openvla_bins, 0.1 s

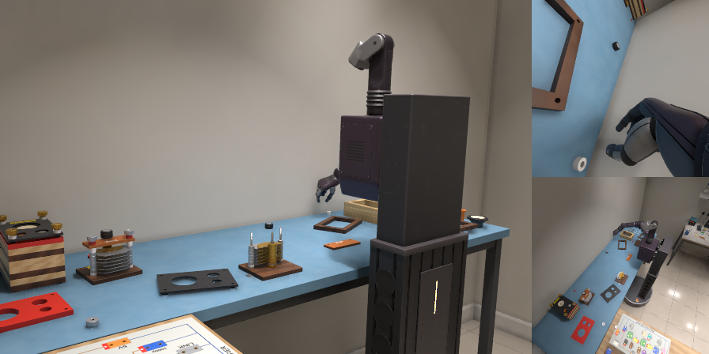R 237 96 2003, -16 80 58, -96 2 -29, 13, tips 13 22 104, 13 57 105, 5 37 62, -8 34 55, -18 33 50. Base. Camera 455, 1 -99 -15

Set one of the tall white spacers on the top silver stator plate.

133 130 134 128 132 128 51 128 128 128 128 128 128 128 128 128 128 128 128 128 128 128 128 128 128
